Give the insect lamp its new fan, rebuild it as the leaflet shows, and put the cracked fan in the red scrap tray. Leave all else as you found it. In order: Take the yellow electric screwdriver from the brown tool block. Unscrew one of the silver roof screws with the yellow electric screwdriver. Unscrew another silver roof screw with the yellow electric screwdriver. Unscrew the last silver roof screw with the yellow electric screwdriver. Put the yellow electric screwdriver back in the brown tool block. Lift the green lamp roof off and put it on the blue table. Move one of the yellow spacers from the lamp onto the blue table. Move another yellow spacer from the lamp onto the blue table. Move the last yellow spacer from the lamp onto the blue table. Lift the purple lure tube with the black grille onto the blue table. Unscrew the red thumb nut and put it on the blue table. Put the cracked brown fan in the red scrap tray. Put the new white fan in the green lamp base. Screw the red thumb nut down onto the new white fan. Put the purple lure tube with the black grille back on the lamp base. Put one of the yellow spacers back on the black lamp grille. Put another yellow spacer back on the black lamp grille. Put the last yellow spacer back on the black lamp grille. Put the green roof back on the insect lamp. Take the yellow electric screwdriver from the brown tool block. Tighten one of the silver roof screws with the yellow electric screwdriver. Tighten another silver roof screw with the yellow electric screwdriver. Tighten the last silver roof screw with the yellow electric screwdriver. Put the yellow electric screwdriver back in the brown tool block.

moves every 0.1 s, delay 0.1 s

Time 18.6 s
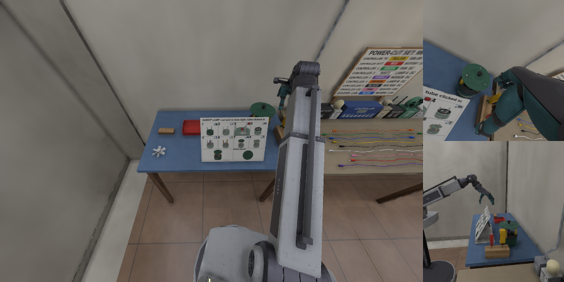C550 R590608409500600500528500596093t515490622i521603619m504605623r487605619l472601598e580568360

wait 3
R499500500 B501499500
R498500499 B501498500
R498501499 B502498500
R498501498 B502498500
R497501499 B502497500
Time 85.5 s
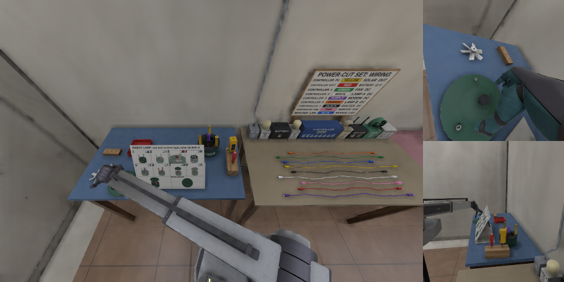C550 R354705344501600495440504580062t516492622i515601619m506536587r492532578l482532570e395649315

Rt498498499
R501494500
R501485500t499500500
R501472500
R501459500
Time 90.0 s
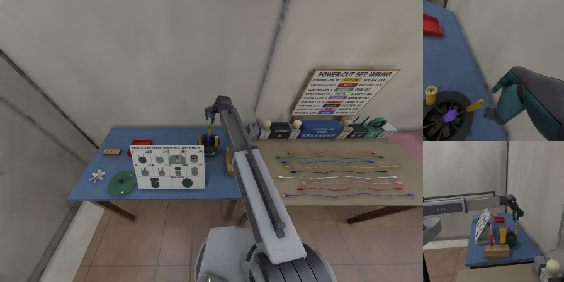C550 R500662430500600500440500580017t515523622i515572623m506536586r492532578l482532570e524612386

hold
hold
R501508500
R500517500
R500522500
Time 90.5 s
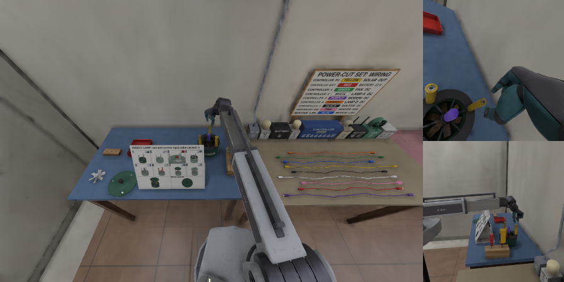C550 R500666430500600500441500580017t515523622i515572623m506536586r492532578l482532570e524615386

R501522500
R501520500
R501515500
R501509500
hold
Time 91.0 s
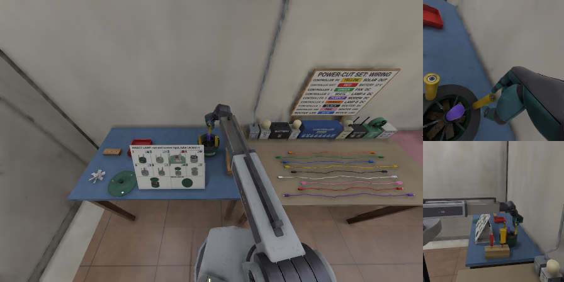C550 R500676430500600500441500580017t515523622i515572623m506536586r492532578l482532570e524625386

hold
Rt500501500i500497500
Rt500505500i500494500
Ri500494500
Rt500505500i501494499
Rt500504500i501495499
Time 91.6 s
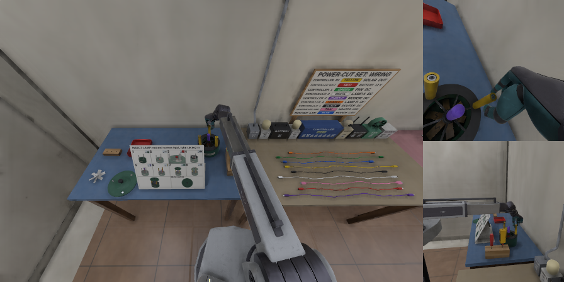C550 R500676430500600500441500580011t515526622i515567623m506536586r492532578l482532570e524625386

Rt500504500i500498500
Rt500504500i500501500
Rt500505500i499506501
Rt500505500
Rt500505500
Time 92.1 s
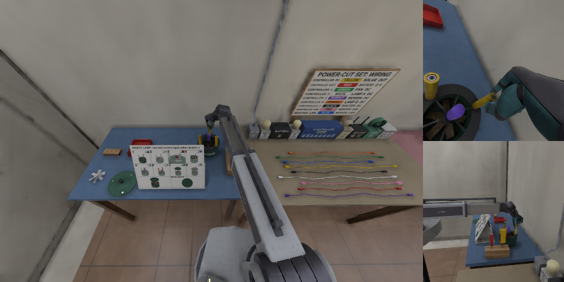C550 R500676430500600500441500580004t515533622i515567623m506536586r492532578l482532570e524625386

R500500500t500503498i501493499m500499499r500499499l500500499
Rt500504498m500498496r500499496l501499497
Ri501493499m500498496r500499496l501499496
Rm500498496r500499496l501499496
Rt501505499m500499496r500499496
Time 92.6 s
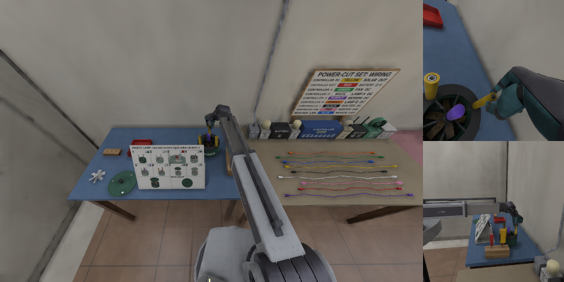C550 R500676430500600500441500580001t515533622i516564622m506535583r492531576l482531567e523625386

Rr500499496l501500498
Ri500497500m500500497
Rr500500497
hold
hold
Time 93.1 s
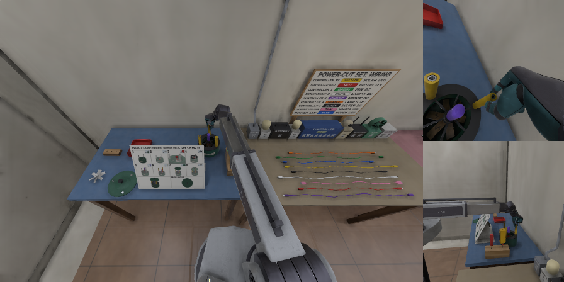C550 R500676430500600500441500580000t515533622i516563622m506534578r492530571l483531564e523625386

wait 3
R500501500
hold
hold
R501489500
R501477500
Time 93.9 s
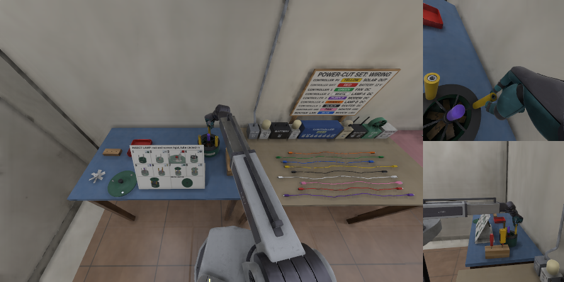C550 R500676430500600500441500580000t514533622i516563622m506534578r492530571l483531563e523625386

R501467500
R501462500
R501459500
R500460502
R500466512
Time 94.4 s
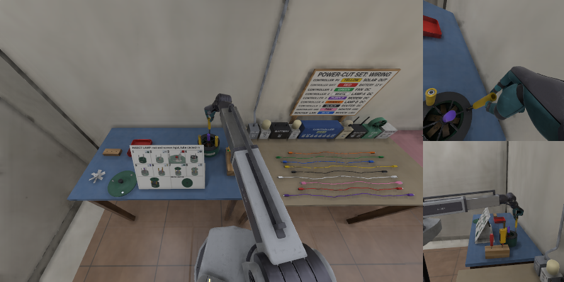C550 R500654430500600500441500580000t515534622i516563622m506534578r492530571l483531563e523606386

R501477523
R502499535
R502520542
R501537538
R501546527
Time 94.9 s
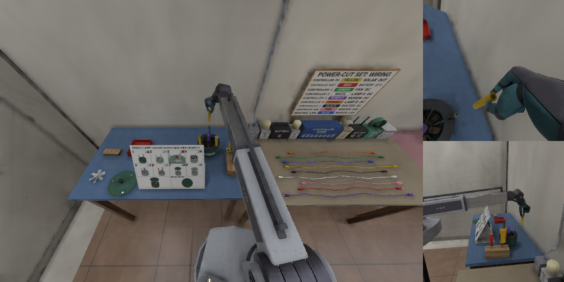C550 R500654446500600499441501580000t515534622i516563622m506534578r492530571l483531563e523604399

R501552516501500500500
R501555508
R501556502
R501554500
R500547499
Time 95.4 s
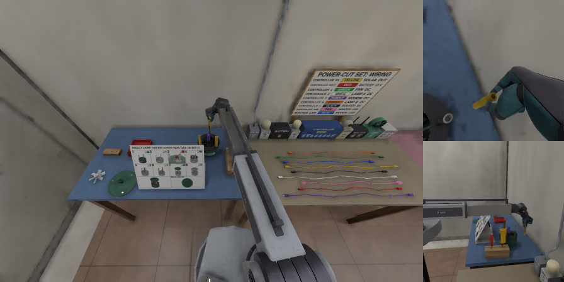C550 R500683452500600499440500580000t515534622i516563622m506534578r492530571l483531563e523628408

R500539499
R501529500
R501521500
R500511500
R500504499
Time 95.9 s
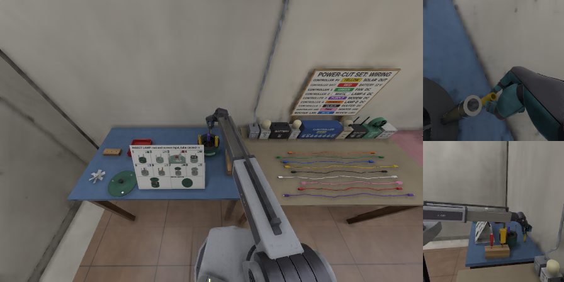C550 R500699452500600500441500580000t515534622i516563622m506534578r492530571l483531563e523645408

hold
Rt502505498
Rt501504499i500498500
Rt500501500i500499500r500500499
Rt500499500i500501500r500500499
Rt500499500r499500500
Rt500499500i500501500r499500500
Rt500499500i500501500r500500499
Rt500497500i500503500r500500499
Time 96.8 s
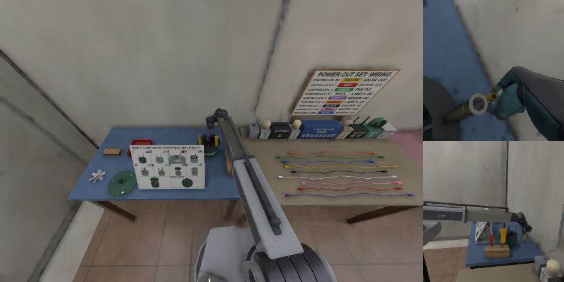C550 R500700452500600500441500580002t515532622i515565623m506534578r492530572l483531564e523646408

Rt500493500i499506500m500501503r500500502l500500502
Rt500492500i499507501r500501503l500500504
Rm500501503l500500504
Ri500502500m500501503r499501503l500500503
Rm500501503l500501502
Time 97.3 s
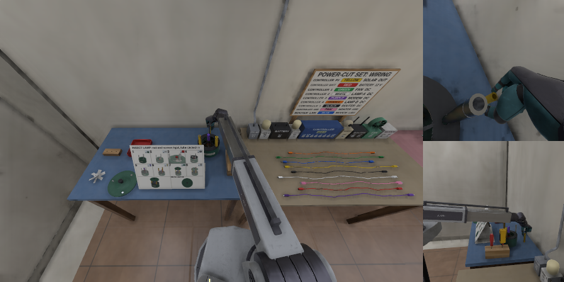C550 R500700452500600500441500580015t515524622i515572623m506535581r492531575l482531567e523646408

Rm500501503r499500502l500501502
Rm500501502l500501502
Rm500500502r500500501l500501502
Rm500500502
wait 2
R501489500
R501476500
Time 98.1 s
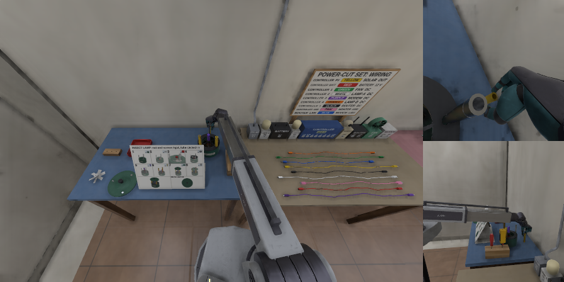C550 R500700452500600500441500580016t515524622i515572623m507536587r491531578l482532570e523646408

R501463500
R500455499
R499450494
R496450488
R492456476
